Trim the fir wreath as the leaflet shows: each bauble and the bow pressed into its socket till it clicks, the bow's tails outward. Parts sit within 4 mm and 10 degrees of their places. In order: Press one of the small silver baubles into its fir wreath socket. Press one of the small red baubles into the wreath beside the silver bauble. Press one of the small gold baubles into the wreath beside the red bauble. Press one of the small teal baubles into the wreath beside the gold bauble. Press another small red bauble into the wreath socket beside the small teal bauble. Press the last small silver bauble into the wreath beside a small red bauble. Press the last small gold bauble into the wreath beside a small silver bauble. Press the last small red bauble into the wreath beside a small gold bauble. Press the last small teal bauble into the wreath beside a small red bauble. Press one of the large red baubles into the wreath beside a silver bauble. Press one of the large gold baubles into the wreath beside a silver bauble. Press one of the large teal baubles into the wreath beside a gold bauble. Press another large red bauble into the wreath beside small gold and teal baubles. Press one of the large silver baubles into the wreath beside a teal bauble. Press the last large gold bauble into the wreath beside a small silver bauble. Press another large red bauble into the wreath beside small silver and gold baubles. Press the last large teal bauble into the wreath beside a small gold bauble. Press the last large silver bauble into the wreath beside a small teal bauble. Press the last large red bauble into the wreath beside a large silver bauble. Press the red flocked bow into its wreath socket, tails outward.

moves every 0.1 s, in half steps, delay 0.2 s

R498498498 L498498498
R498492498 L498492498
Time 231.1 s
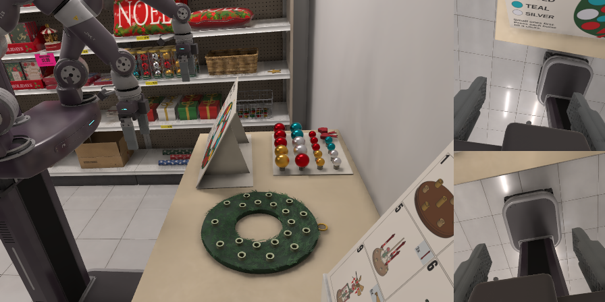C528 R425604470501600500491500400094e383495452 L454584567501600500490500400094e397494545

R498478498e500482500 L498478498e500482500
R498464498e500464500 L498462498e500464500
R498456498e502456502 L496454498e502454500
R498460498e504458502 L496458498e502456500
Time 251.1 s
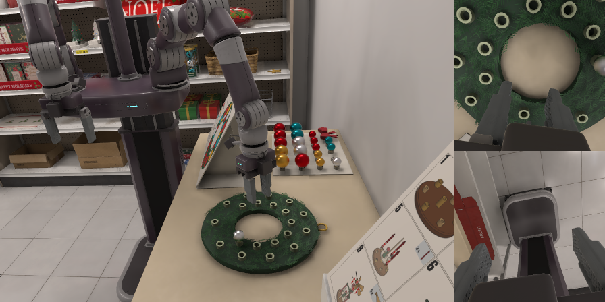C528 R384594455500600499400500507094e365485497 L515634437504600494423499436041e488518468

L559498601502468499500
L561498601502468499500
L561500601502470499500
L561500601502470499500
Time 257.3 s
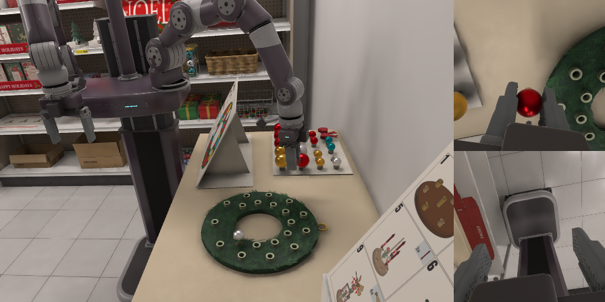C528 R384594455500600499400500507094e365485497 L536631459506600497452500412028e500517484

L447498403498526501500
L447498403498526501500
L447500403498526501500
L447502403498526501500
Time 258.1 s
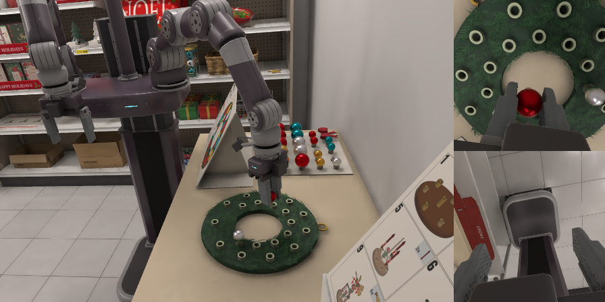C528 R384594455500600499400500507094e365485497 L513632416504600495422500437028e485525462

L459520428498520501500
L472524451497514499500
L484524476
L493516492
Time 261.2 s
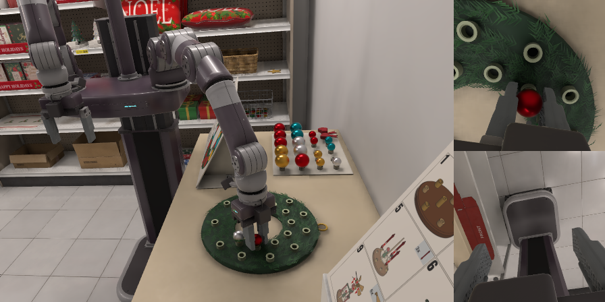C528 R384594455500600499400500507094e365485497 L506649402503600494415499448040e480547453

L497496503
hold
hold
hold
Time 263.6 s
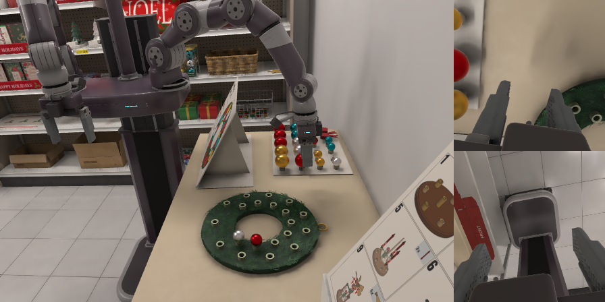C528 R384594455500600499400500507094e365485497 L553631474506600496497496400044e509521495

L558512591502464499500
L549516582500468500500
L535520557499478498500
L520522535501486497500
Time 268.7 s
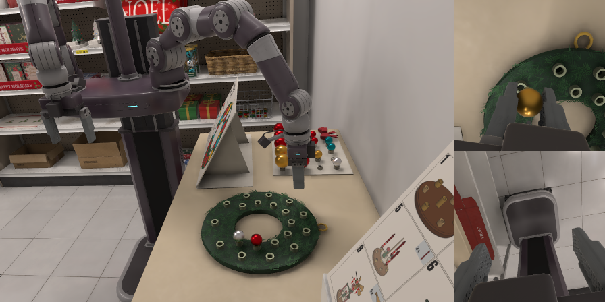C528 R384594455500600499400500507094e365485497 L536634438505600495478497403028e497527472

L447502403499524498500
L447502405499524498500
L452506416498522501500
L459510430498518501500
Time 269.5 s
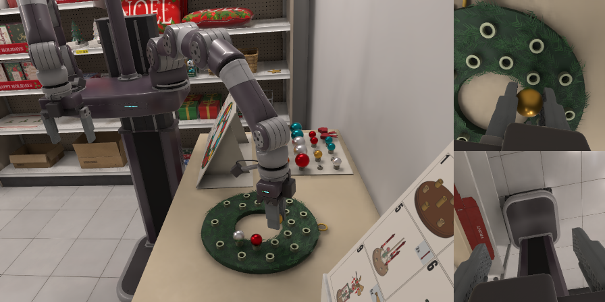C528 R384594455500600499400500507094e365485497 L518637404504600494451497413028e485542457

L499498503
hold
hold
hold
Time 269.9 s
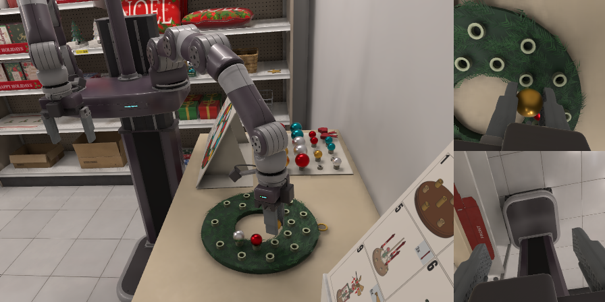C528 R384594455500600499400500507094e365485497 L518638404504600494450496413028e485542457

L497510503
L497522503
L497528503
L499524503
L497520503
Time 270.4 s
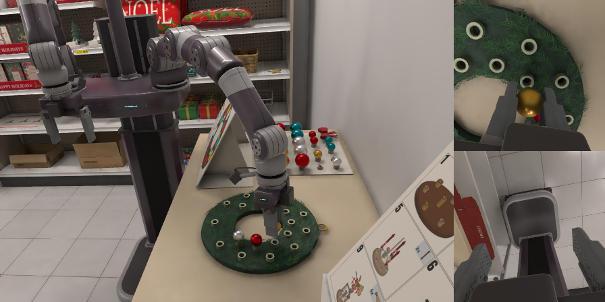C528 R384594455500600499400500507094e365485497 L518641404504600494450497413028e485546456

L499516503
L497514503
L498512501
L498512501
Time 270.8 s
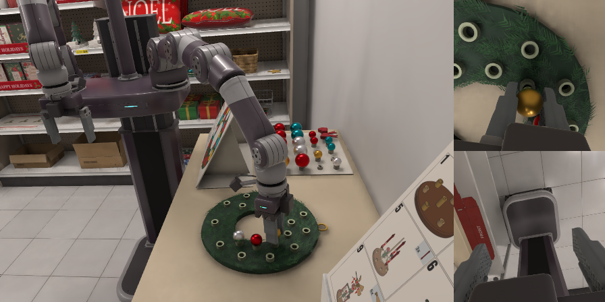C528 R384594455500600499400500507094e365485497 L518646404504600494450497413028e485549456

L499512503
L499506503
hold
hold
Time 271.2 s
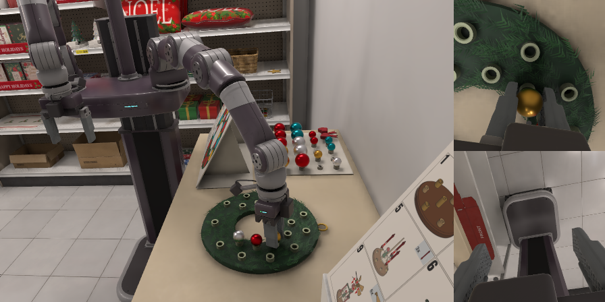C528 R384594455500600499400500507094e365485497 L518649404504600493450496413028e486552456

L499502503500500500515
L499500503500500500512
hold
hold
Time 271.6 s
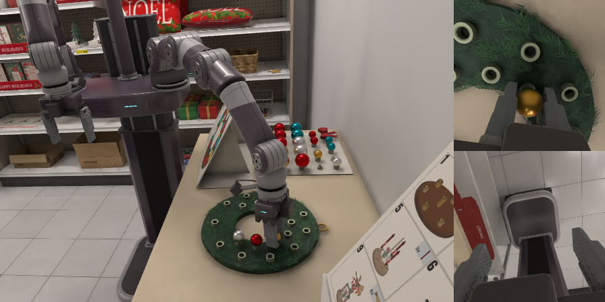C528 R384594455500600499400500507094e365485497 L518649404503600493450496413042e486552456

hold
hold
hold
hold
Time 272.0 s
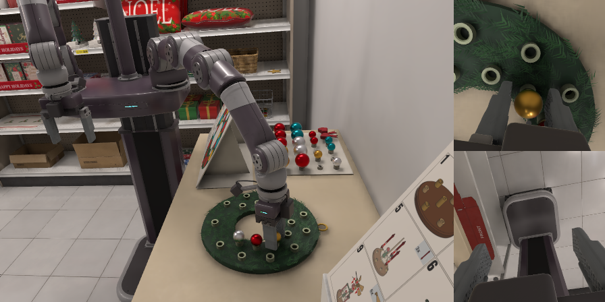C528 R384594455500600499400500507094e365485497 L518649404504600493450496413040e486552456

L499480503
L500460506500498500500
L509440522500492500500
L518434545500484500500
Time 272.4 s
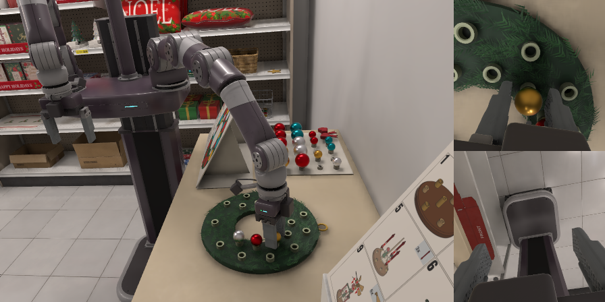C528 R384594455500600499400500507094e365485497 L518645404504600493451496413040e486548456

L531440567500474500500
L540452585501466502500
L546468596501460502500
L547478597500460500500
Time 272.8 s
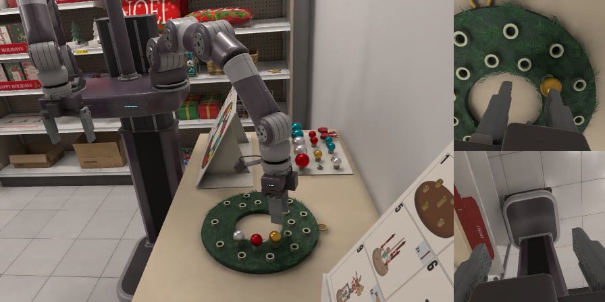C528 R384594455500600499400500507094e365485497 L525633419505600493469495405040e489532463

L545486598500460500500
L545490596500460500503
L545496598501460502500
L547496597501462502500
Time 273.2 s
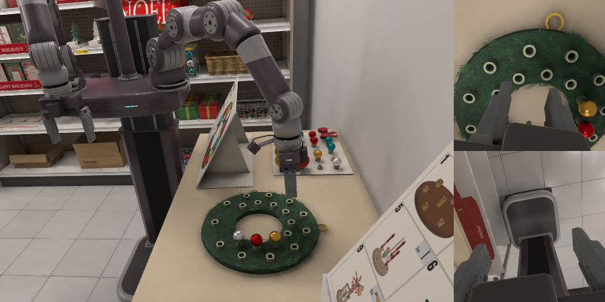C528 R384594455500600499400500507094e365485497 L535631438506600494498494400043e496524473

L547498597500462500500
L547498597500460500500
L545498596500460500500
L545498596500460500500
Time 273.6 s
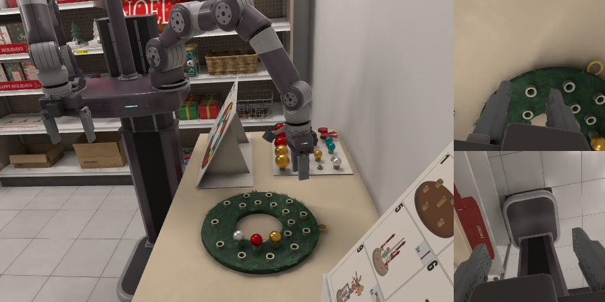C528 R384594455500600499400500507094e365485497 L546631458507600495526493404043e502521484

L547498597499460498500
L547498597499462498500
L547498597500462500500
L546498596500462500500
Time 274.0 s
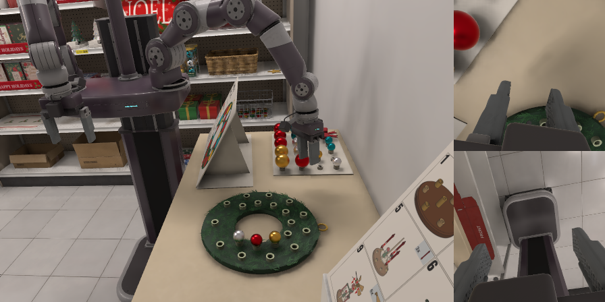C528 R384594455500600499400500507094e365485497 L555631478508600496551492415043e508521496

L546498596499460498500
L546500596499460498500
L547500597500460500500
L547500597500462500500
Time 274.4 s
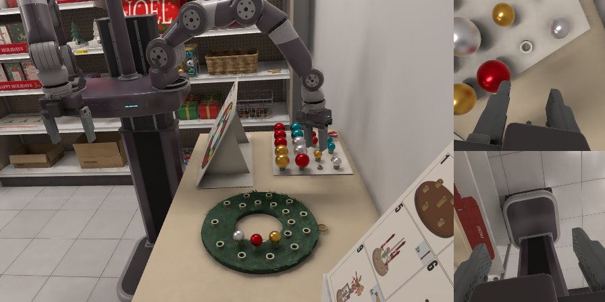C528 R384594455500600499400500507094e365485497 L564631495509600497571491430043e513523508

L548500595499462498500
L546502596501460497500
L546504596501460497500
L546508594499462498500
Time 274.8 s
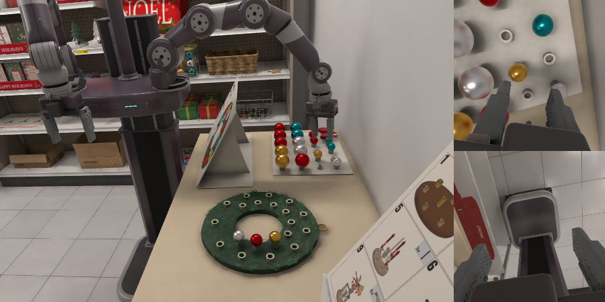C528 R384594455500600499400500507094e365485497 L574631515509600498588491453043e517528519

L543512588499464498500
L538516580499468498500
L527520556499476498500
L516522535501486497500
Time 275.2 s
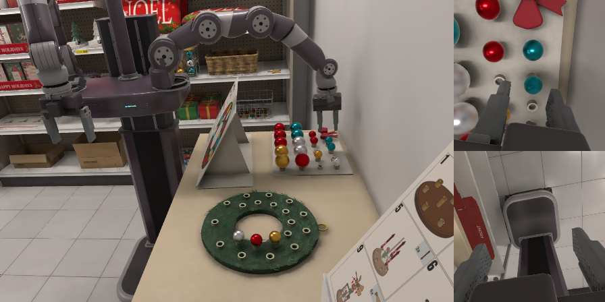C528 R384594455500600499400500507094e365485497 L584634533510600500597490476043e521537529

L508514514502494499500
hold
hold
hold
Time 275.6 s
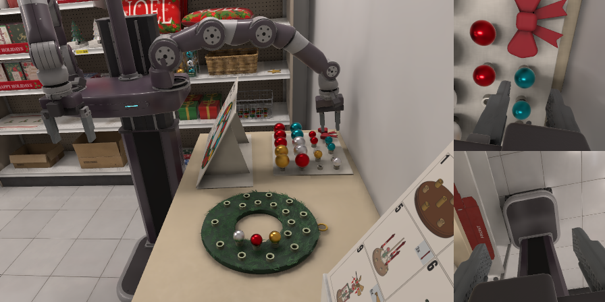C528 R384594455500600499400500507094e365485497 L586637537510600501598490483043e522543531

hold
hold
L496510501
L495524504
L495538504
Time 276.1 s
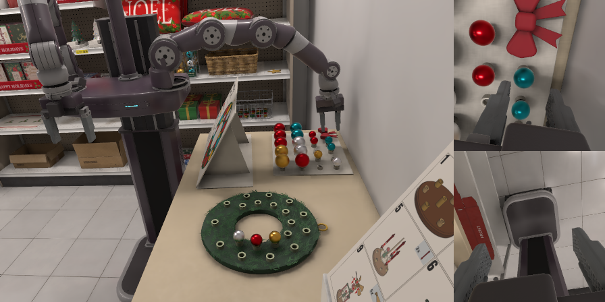C528 R384594455500600499400500507094e365485497 L586638538510599501598490483043e522544531

L497546503
L497546503
L498538501
L497524499
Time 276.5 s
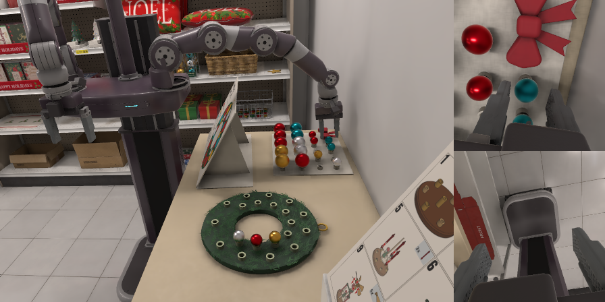C528 R384594455500600499400500507094e365485497 L586647538510600501598491483043e522552532

L497514499
L498506501
hold
hold
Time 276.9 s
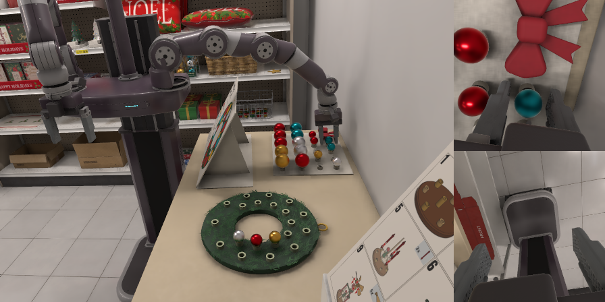C528 R384594455500600499400500507094e365485497 L586651538510600501598490483043e522556532

L497496499499500498460
L497496499499500498460
L498498501500500500460
hold
hold
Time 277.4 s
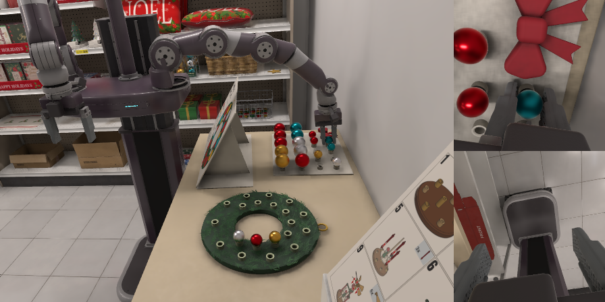C528 R384594455500600499400500507094e365485497 L586651538511599500598490483028e522556532

hold
L497480499
L496460495
L490442480500504500500
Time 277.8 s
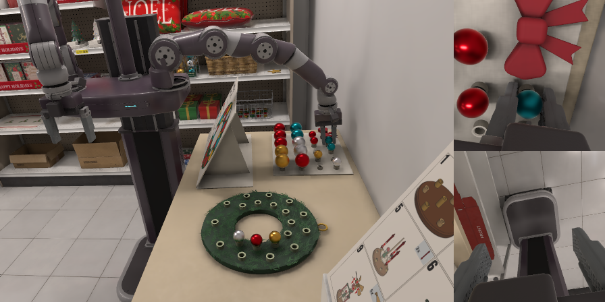C528 R384594455500600499400500507094e365485497 L586650538510599501598490483028e522555532

L478436459500510500500
L466440432500516500500
L455454408501522502500
L450470395501524502500
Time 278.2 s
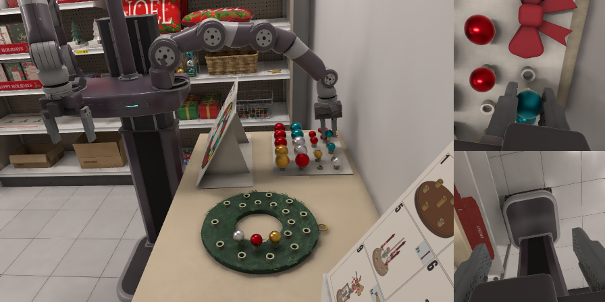C528 R384594455500600499400500507094e365485497 L583640533512599500597489478028e521539528

L449480393499526503500
L449488393499526503500
L447492394498526501500
L447496392498526501500
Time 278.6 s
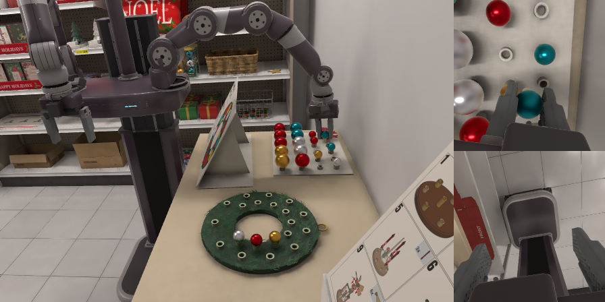C528 R384594455500600499400500507094e365485497 L572634509511599499591490460028e517528515

L448496391498524501500
L448498391498524501500
L447498392498526501500
L447500394499526503500
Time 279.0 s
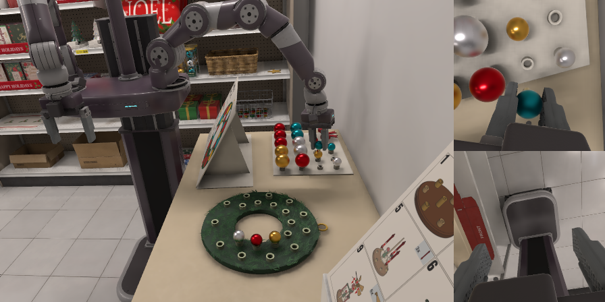C528 R384594455500600499400500507094e365485497 L562633486511599497583489445028e512524502

L449498393498526501500
L451498392498526501500
L448498391498526501500
L449498393500526500500
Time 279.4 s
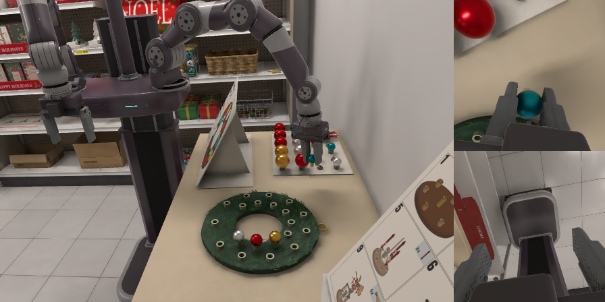C528 R384594455500600499400500507094e365485497 L552634464509599495571490430028e506524489

L449498393500526500500
L449498393498526501500
L449500393498526501500
L449502393498526501500
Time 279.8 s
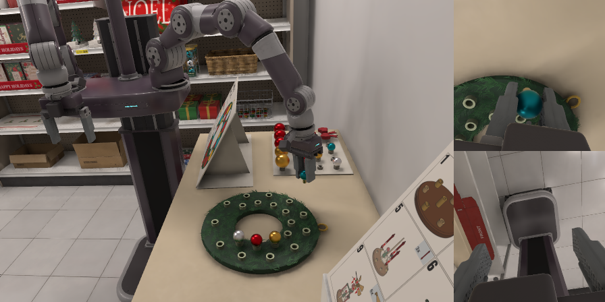C528 R384594455500600499400500507094e365485497 L543634444509599494559490420028e499527477

L448504396498524501500
L453506403497524499500
L459508417497520499500
L471514443498514501500
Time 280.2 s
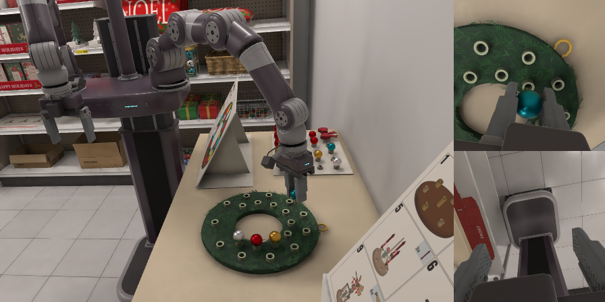C528 R384594455500600499400500507094e365485497 L532634422507599493544490411028e492534466

L483518468498508501500
L492512486
hold
hold
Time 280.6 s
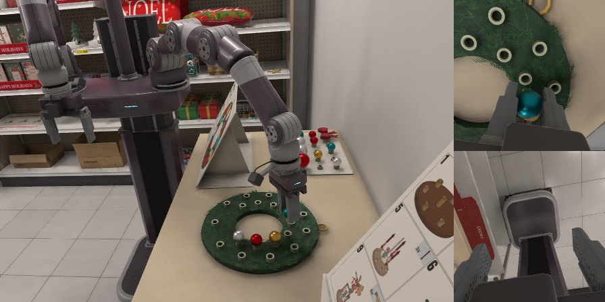C528 R384594455500600499400500507094e365485497 L527638411506599491536490407028e490540461

hold
hold
L499510503
L498522505
L498528505
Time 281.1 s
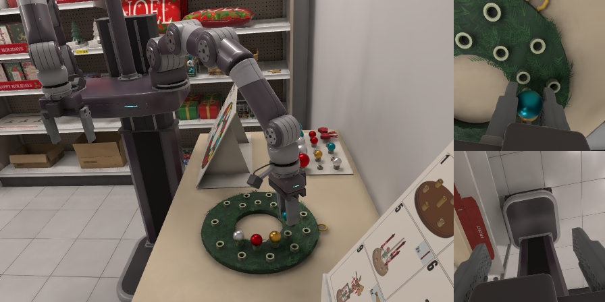C528 R384594455500600499400500507094e365485497 L527638411506599491536489407028e490541461

L497526503
L498522501
L499518503
L499514503
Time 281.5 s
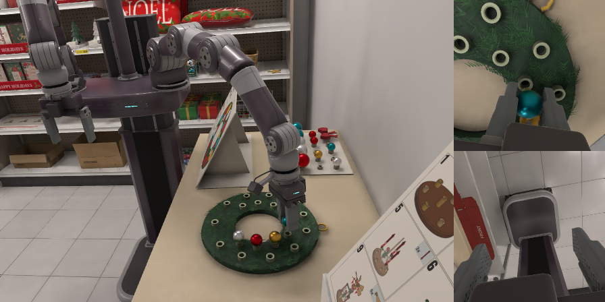C528 R384594455500600499400500507094e365485497 L527644411506599491536490407028e490546461

L499512503
L498512501
L498512501
hold
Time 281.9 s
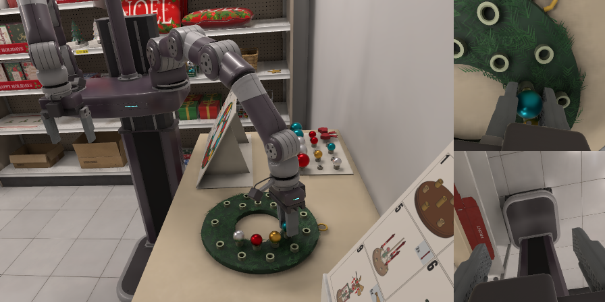C528 R384594455500600499400500507094e365485497 L527648411506599491536490407028e491549461

hold
hold
L498500501500500500515
L498500501500500500512
hold
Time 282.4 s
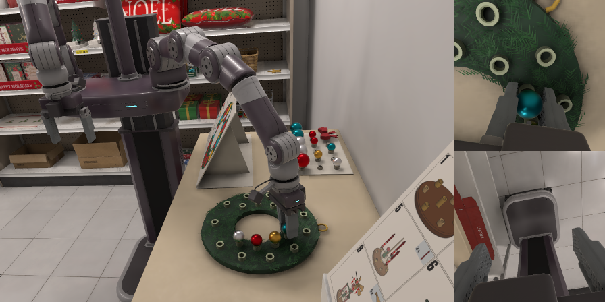C528 R384594455500600499400500507094e365485497 L527649411506599491536490407028e491550461

hold
hold
hold
hold
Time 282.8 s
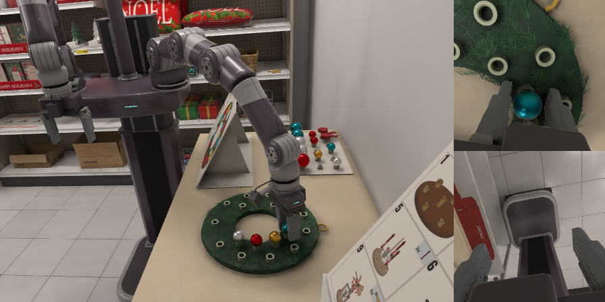C528 R384594455500600499400500507094e365485497 L527649411506599492536490407040e491550461

hold
L499480503
L498460507
L506442526
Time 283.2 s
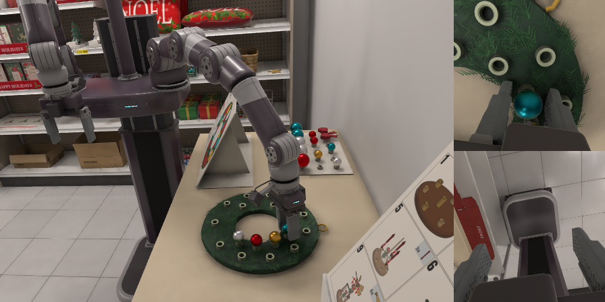C528 R384594455500600499400500507094e365485497 L527648411506599491536490407040e491549461

L513436549502500499500
L522442573
L529456594503498501500
Re502502499 L533470605504496500500e531444546
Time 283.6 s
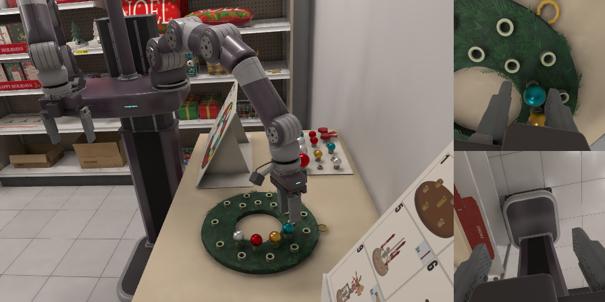C528 R384594455500600499400500507094e365485497 L531636422507599491536490407040e492534466

L536480608
L535488611505498502500
L535492611505498502504
L534494609505498502500
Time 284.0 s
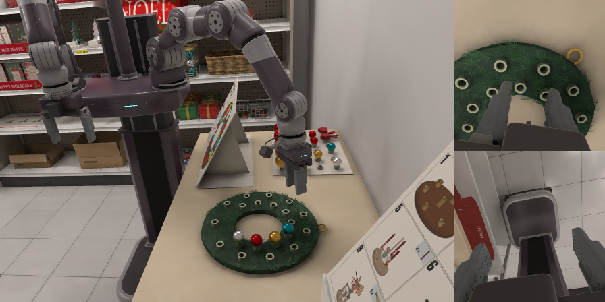C528 R384594455500600499400500507094e365485497 L538632442506600493538492408040e499524476

L535498611504498500500
L535498611504498500500
L535498611504498500500
L535500611503498503500
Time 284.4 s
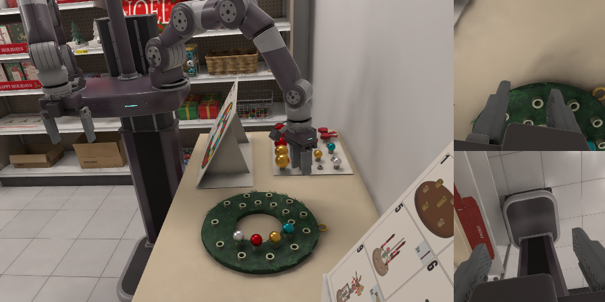C528 R384594455500600499400500507094e365485497 L546632464506600496539494408044e505520488

L535498611503498503500
L535498611503498501500
L534498609503498501500
L534500609503496501500
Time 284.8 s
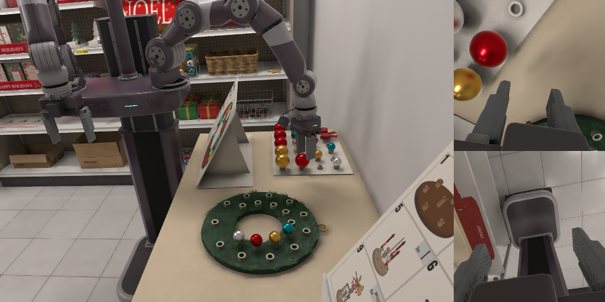C528 R384594455500600499400500507094e365485497 L554632489504600497540496409044e510520502

L536500608
L536500608503498503500
L534502609503498503500
L534506609
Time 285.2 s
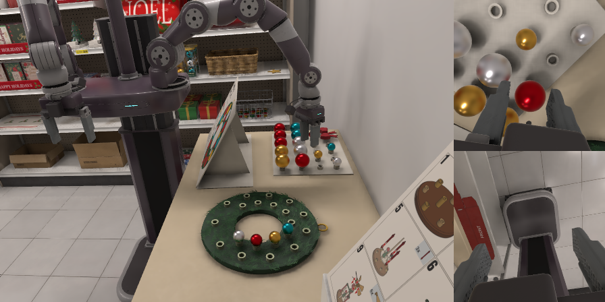C528 R384594455500600499400500507094e365485497 L561632509502600498542497409044e514522515

L534508607503498501500
L533512599
L528516588501498502500
L521522563
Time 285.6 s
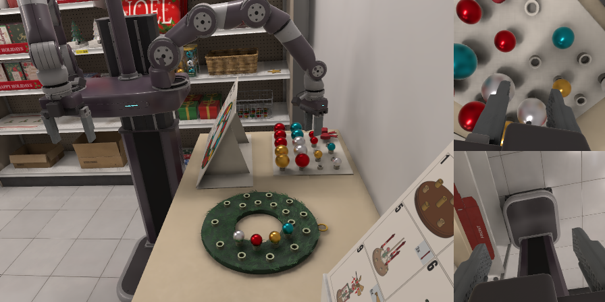C528 R384594455500600499400500507094e365485497 L568634530501600499543499410044e518529528

L510522537
L504514516
L500504504
hold
